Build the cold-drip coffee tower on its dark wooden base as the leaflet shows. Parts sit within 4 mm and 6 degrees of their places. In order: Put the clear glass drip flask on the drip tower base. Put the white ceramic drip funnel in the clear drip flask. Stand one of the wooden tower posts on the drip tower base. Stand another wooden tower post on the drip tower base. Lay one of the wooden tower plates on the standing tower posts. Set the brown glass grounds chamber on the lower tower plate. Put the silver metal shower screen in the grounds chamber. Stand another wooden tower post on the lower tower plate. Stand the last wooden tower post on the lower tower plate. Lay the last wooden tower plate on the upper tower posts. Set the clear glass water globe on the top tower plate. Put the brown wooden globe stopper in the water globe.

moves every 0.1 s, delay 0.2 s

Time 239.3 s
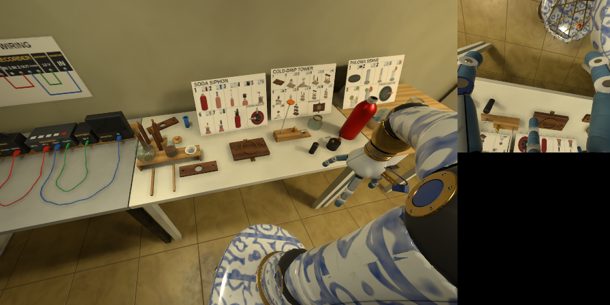C551 R591619322500600499400500507142t500418647i571541647m429541647e546529260

hold
R500497500
R500490500e500491500
R500482500e500482500
R500478500e500478500
R500478500e500479500
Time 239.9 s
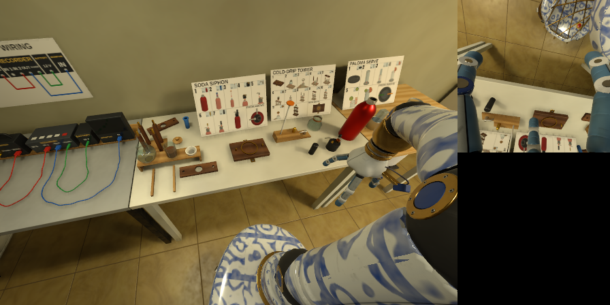C551 R591619322500600499400500507142t500418647i571541647m429541647e546530260

R500481500e500480501
R500488500e500484502
hold
hold
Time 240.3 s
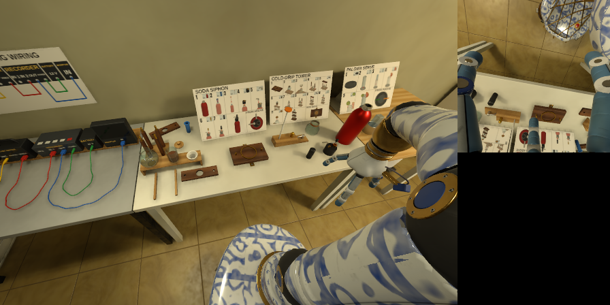C551 R591619322500600499400500507142t500418647i571541647m429541647e546530260

hold
hold
hold
B501500501
B506499504
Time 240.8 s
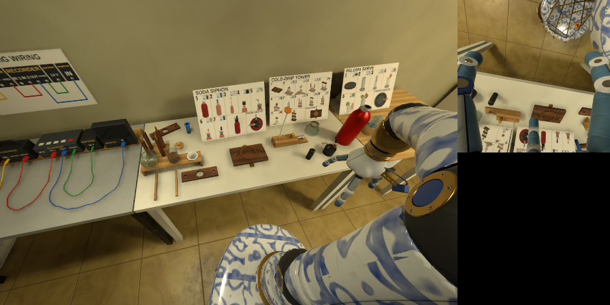C551 R591619322500600499400500507142t500418647i571541647m429541647e546529260

B512499508
B519499512
B525498517
B531497521
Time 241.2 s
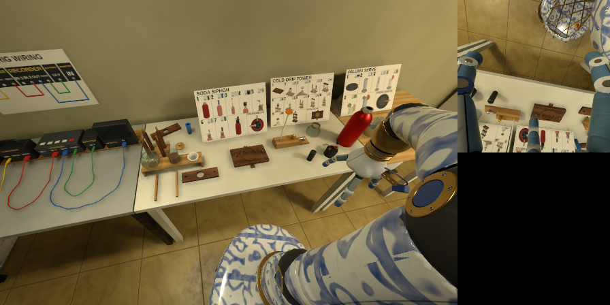C550 R591619322500600499400500507142t500418647i571541647m429541647e546529260

B536497523
B540497526
B543497529
B545497530
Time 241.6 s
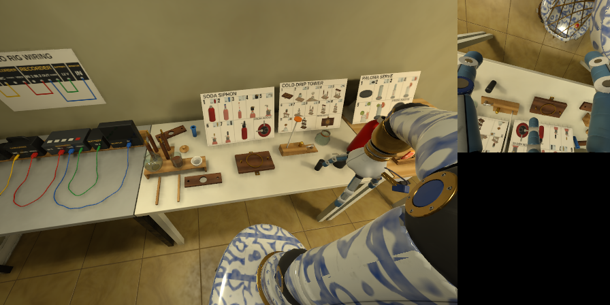C550 R591619322500600499400500507142t500418647i571541647m429541647e546529260

B547497530
B547497530
B545497530
B543497529
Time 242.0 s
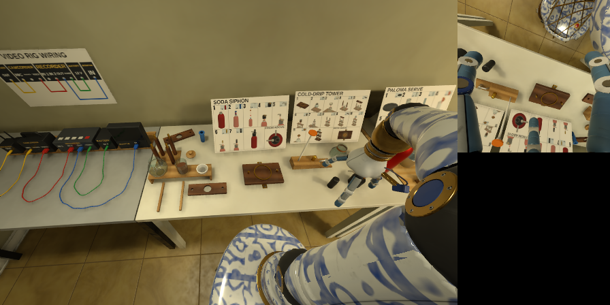C551 R591619322500600499400500507142t500418647i571541647m429541647e546529260

B540497527
B536497524
B531497520
B526498517
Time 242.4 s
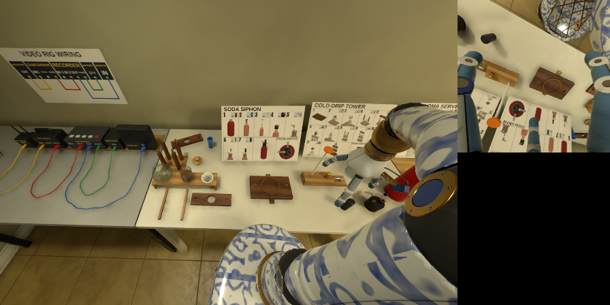C551 R591620321500600499400500507142t500418647i571541647m429541647e546529260

B520498513
B513499508
hold
hold
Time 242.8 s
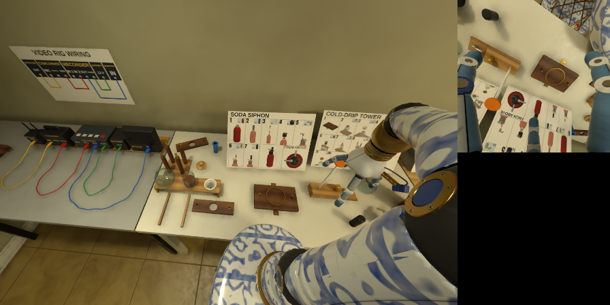C551 R591619321500600499400500507142t500418647i571541647m429541647e546529260

hold
hold
hold
hold
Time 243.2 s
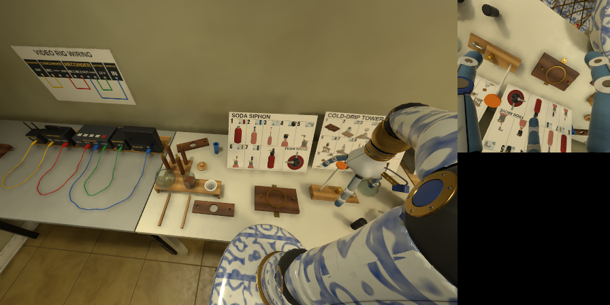C550 R591619322500600499400500507142t500418647i571541647m429541647e546529260

R503489502t500502500i499499500m501499500
R508482507500501500500t500507500i494497500m506497500
R519493517500503500500t500512500i490494500m510494500
R530508527500505500500t500511500i490495500m510495500
